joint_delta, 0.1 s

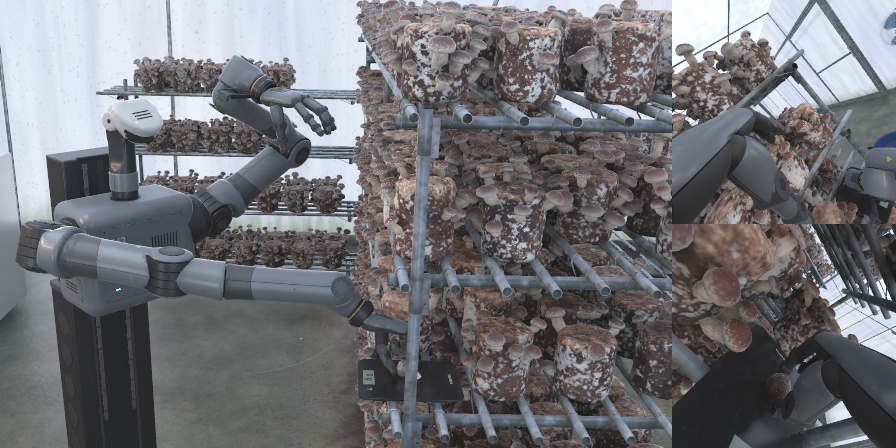R joints 93 -8 -76 26 -117 36 -164, 659 294 902, 37 -1 -93, 65 71 25, 12, tips 17 26 124, 25 64 125, 6 45 64, -14 43 56. L joints -24 114 93 128 92 -99 63, 378 256 1360, 43 15 -89, -87 -18 -45, 96, tips 17 13 122, 29 -106 123, 6 -107 124, -18 -107 121. Torso joints 584. Camera 1543 -809 1664, -67 68 -30, 71 71 2

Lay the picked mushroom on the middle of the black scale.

R499500500500499499501488t502507499i499493498m500500500r500500500 Lt500500500i500500500m500500501r500500500
